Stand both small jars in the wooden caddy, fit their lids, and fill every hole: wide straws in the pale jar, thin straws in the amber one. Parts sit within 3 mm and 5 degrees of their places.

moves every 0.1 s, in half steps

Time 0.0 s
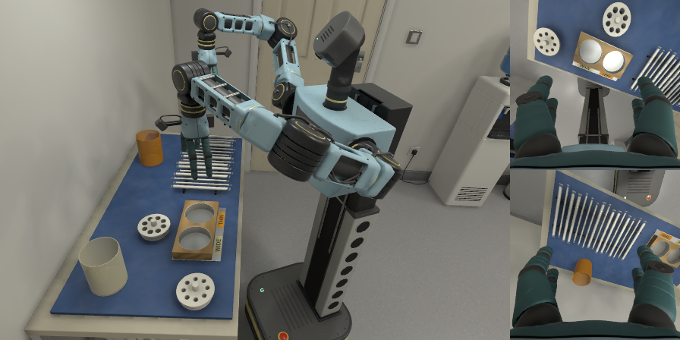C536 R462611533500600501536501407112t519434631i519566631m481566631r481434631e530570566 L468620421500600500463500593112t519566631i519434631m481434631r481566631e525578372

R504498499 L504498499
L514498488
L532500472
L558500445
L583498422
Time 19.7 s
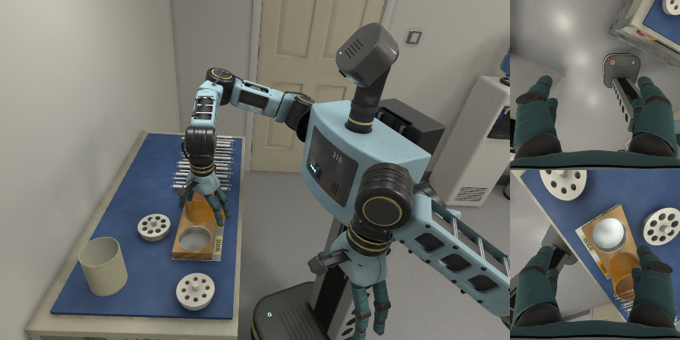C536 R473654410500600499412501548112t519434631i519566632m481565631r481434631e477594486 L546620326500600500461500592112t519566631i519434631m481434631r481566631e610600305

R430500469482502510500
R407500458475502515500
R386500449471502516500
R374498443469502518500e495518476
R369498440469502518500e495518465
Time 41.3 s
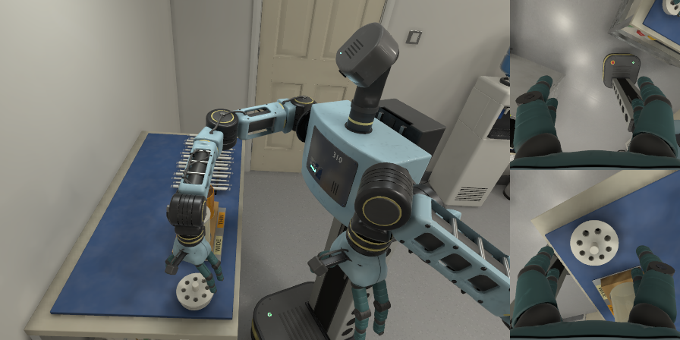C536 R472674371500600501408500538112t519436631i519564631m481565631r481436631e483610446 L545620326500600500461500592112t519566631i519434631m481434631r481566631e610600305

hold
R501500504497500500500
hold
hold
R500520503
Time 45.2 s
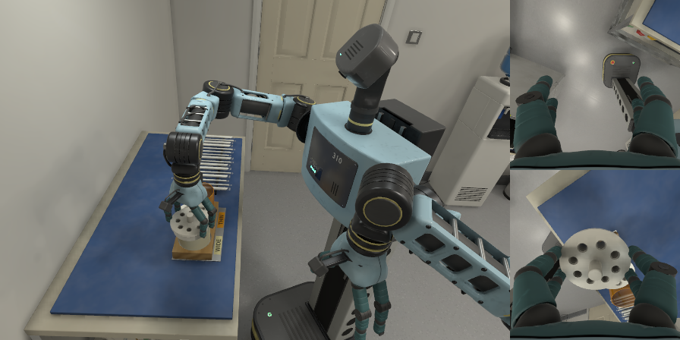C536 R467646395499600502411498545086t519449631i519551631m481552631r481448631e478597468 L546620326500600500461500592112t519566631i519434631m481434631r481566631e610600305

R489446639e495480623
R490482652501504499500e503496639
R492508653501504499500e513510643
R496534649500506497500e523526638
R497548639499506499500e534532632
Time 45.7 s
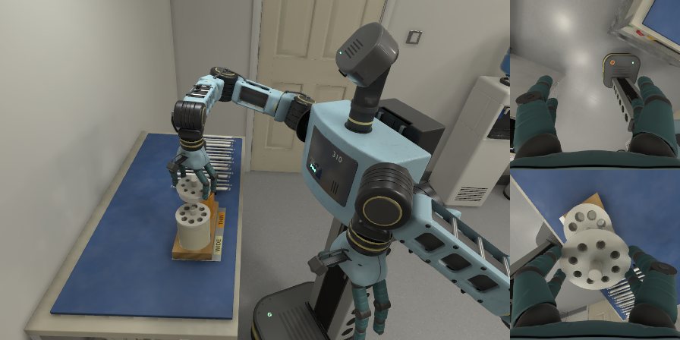C536 R465645426499600501412499548086t519449631i519551631m481552631r481448631e479596497 L545620326500600500461500592112t519566631i519434631m481434631r481566631e610600305

R498552620499506499500
R499550599499506499500
R501544568
R501538540
R500524517
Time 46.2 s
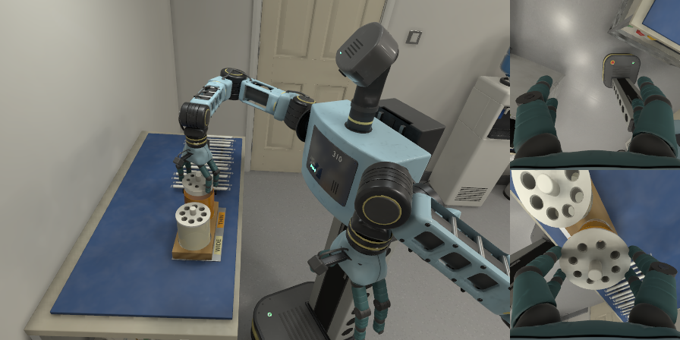C536 R465654443500600500414500551086t519449631i519551631m481552631r481448631e486602516 L545620326500600500461500592112t519566631i519434631m481434631r481566631e610600305

hold
hold
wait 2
R503500503
R501506501
R501510501500502500500
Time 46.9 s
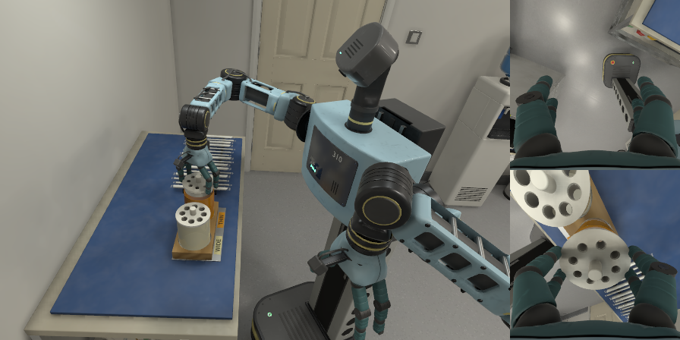C536 R465656443500600500414500551086t519449631i519551631m481552631r481448631e486603516 L545620326500600500461500592112t519566631i519434631m481434631r481566631e610600305

R501512501
R501512501
R503512503
R503512503
R501512501
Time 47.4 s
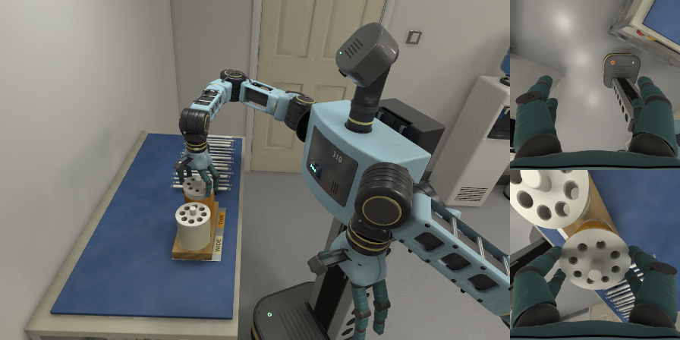C536 R465659443500600500414500551086t519449631i519551631m481552631r481448631e486604516 L545620326500600500461500592112t519566631i519434631m481434631r481566631e610600305

R501512501
R501512501
R501510501
R500510503
R500512503
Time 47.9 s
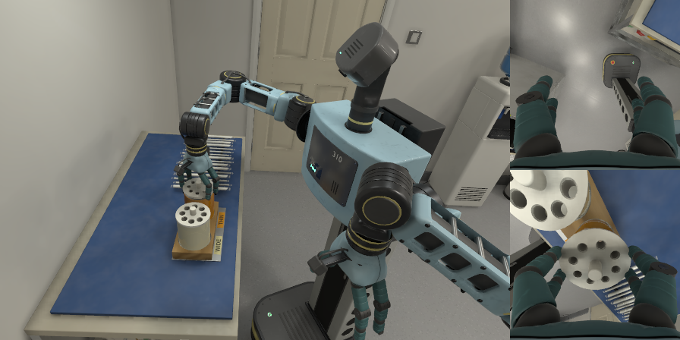C536 R465661443500600500414500551086t519449631i519551631m481552631r481448631e486605516 L545620326500600500461500592112t519566631i519434631m481434631r481566631e610600305

R501512501
R501512501
R501512501
R501510501
hold
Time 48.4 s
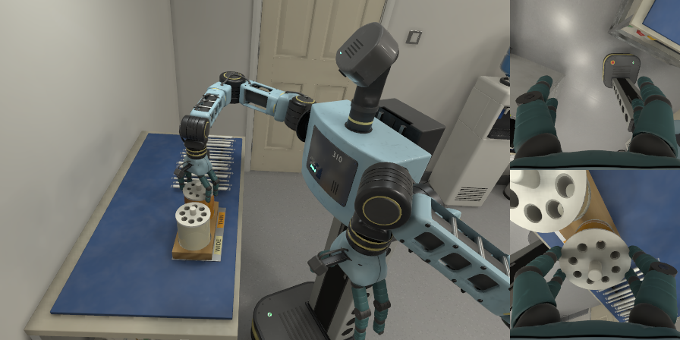C536 R465664443500600500414500551086t519449631i519551631m481552631r481449631e486606516 L546620326500600500461500592112t519566631i519434631m481434631r481566631e610600305

hold
R500500503
hold
hold
R501500501
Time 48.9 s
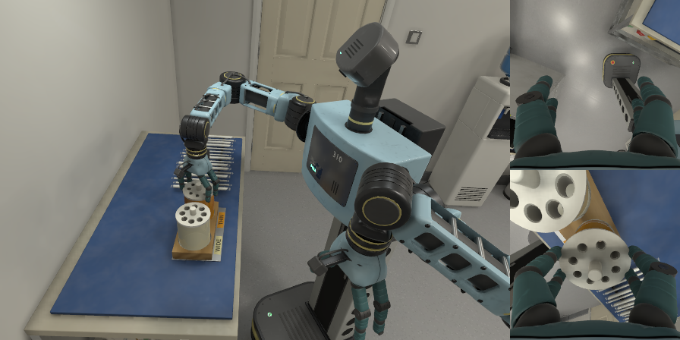C536 R465663443500600500414500551086t519449631i519551631m481552631r481449631e486606516 L545620326500600500461500592112t519566631i519434631m481434631r481566631e610600305

hold
Rt499513501i501480501m501478501r501520501
Rt499507501i501490501m501489501r501510501
Rt501500500i500499500m500500499r500501500
Rt500498500i500502500m500502500r500498500
Rt500496500i500504500m500504500r500496500
Rt500491500i500508500m500508500r500491500
Rt500492500i500508500m500507500
Ri500505500m500504500r500495500
Rr500499500
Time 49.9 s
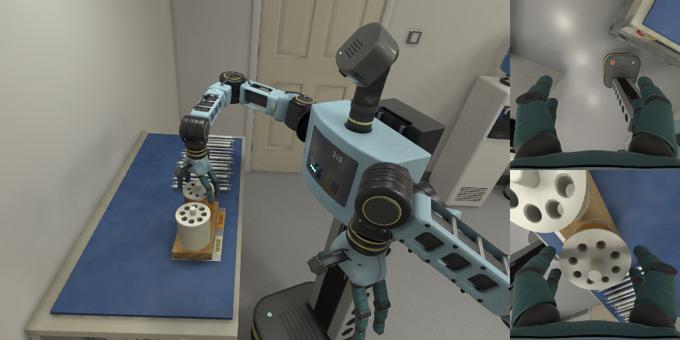C536 R465664443500600500414500551106t519439631i519561631m481561631r481439631e486606516 L545620326500600500461500592112t519566631i519434631m481434631r481566631e610600305

R501490501
R501474501t499501500
R501454501
R501440501
R503438503
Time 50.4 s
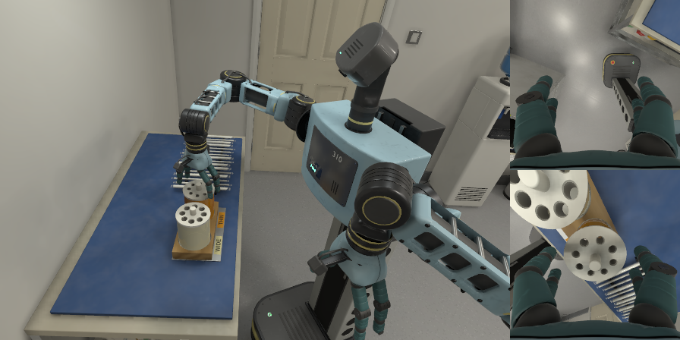C536 R465657443500600500414500551106t518439631i519562631m481561631r481439631e486604516 L545620326500600500461500592112t519566631i519434631m481434631r481566631e610600305

R503446503
R503464500
R503480500
hold
hold
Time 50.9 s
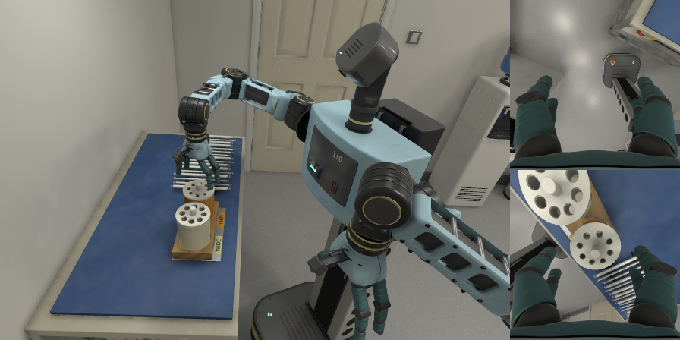C536 R465650443500600500414500551106t518439631i519562631m481561631r481439631e486602516 L545620326500600500461500592112t519566631i519434631m481434631r481566631e610600305

hold
B500499500
B497493500
B492481500
B486467500
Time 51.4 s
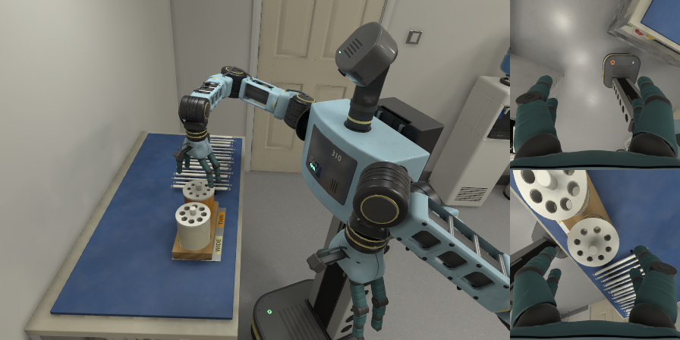C536 R465650447500600501414500551106t518439631i519562631m481561631r481439631e486602519 L545621330500600501461499592112t519566631i519434631m481434631r481566631e610600309

B482456500
B479448500
B477444500
B476444500
R501500496 B478448500
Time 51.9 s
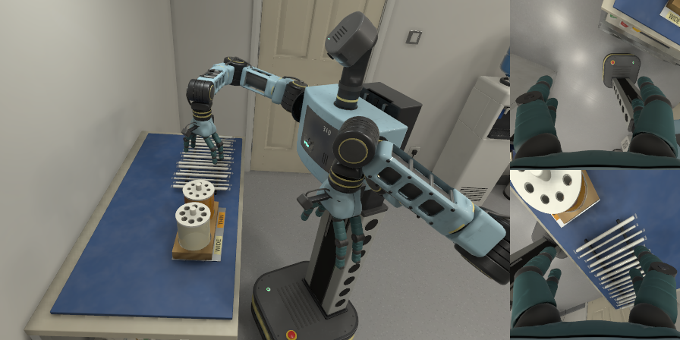C536 R465650479500600500414500551106t518439631i519562631m481561631r481439631e486602548 L545620362500600500461500592112t519566631i519434631m481434631r481566631e610600338

B481455500
B486465500
B491478500
hold
hold
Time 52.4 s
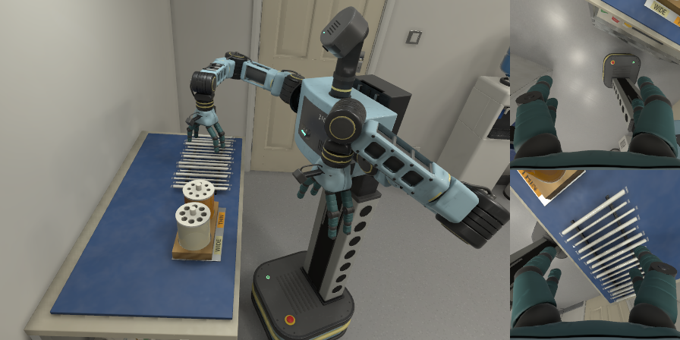C536 R465650494500600500414500551106t518439631i519562631m481561631r481439631e486602565 L545619377500600500461501592112t519566631i519434631m481434631r481566631e609600355

hold
hold
hold
hold
hold
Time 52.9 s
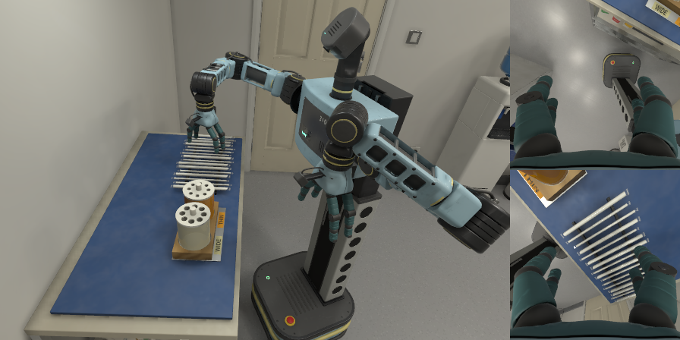C536 R465650493500600500414500551106t518439631i519562631m481561631r481439631e486602565 L545620376500600500461500592112t519566631i519434631m481434631r481566631e609600354

hold
hold
hold
hold
hold
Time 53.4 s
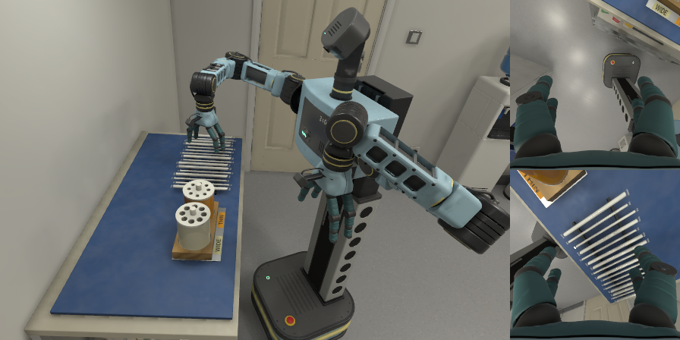C536 R465650492500600500414500551106t518439631i519562631m481561631r481439631e486602565 L545620375500600500461500592112t519566631i519434631m481434631r481566631e609600354

R501506501 L503504503
R501518501e499518499 L501518501e500518500
R501534501e499536499 L501536501e500534500
R501544501e500548500 L501544501e499544501
R501540501e499544499 L501540501e499540501
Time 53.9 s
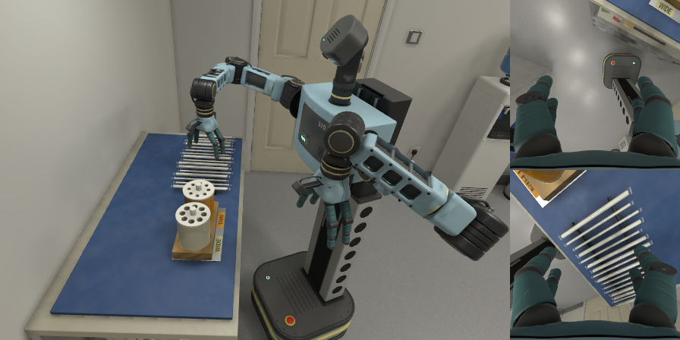C536 R465656492500600500414500551106t518439631i519562631m481561631r481439631e486607565 L545626375500600500461500592112t519566631i519434631m481434631r481566631e610605354

R501524501
hold
hold
hold
R495504514500504500500t500511500i500490500m500488500r500510500
R486508529501508499500t500512500i500488500m500487500r500512500
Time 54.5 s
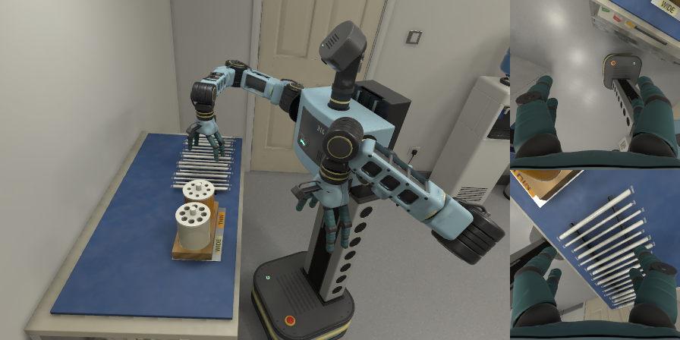C536 R464658493500600500414500552101t518442631i519560631m481559631r481441631e486610565 L545628375500600500461500592112t519566631i519434631m481434631r481566631e609608354

R475512546503514500500t500512500i500489500m500488500r500511500
R470514557503518500500t500512500i500489500m500488500r500511500
R463516567503524500500t500512500i500489500m500488500r500511500
R459518574504526499500t500512500i500489500m500488500r500511500
R455520582503528497500t500512500i500489500m500488500r500511500
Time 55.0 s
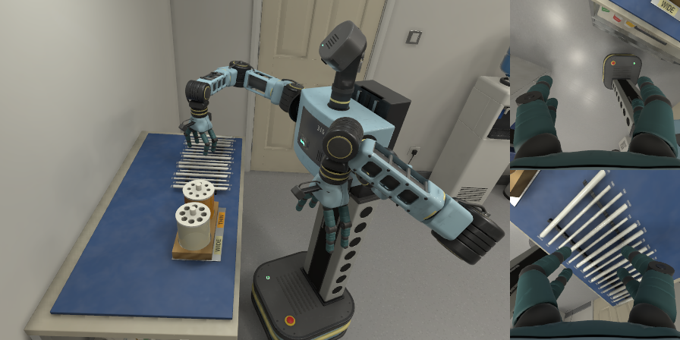C536 R458661505501600502423500563064t518462631i519542631m481540631r481458631e491613572 L545628376500600500461500592112t519566631i519434631m481434631r481566631e609608354

R452522587503530497500t500512500i500489500m500488500r500511500
R451522592501534496500t500512500i500488500m500488500r500512500
R451522592503534494500t500512500i500488500m500488500r500512500
R452524593501536493500t500508500i500487500m500488500r500513500
R452526593498536493500t500506500i500487500m500493500r500512500
